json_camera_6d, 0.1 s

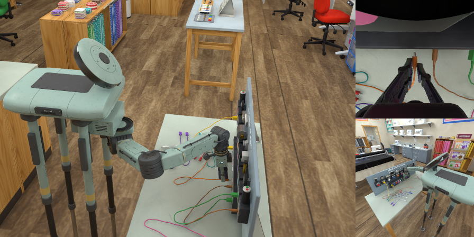R 221 286 1822, 12 86 49, -12 50 -86, 11. Base. Camera 1259, 3 -86 -52
{"arm": {"position": [0.221, 0.286, 1.822], "rotation": [0.984, -0.045, -0.170, -0.125, 0.503, -0.855], "gripper": 0.011}, "base": [0.000, 0.000, 0.000]}

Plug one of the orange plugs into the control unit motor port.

{"arm": {"position": [0.223, 0.286, 1.821], "rotation": [0.984, -0.039, -0.172, -0.129, 0.507, -0.852], "gripper": 0.000}, "base": [0.000, 0.000, 0.000]}
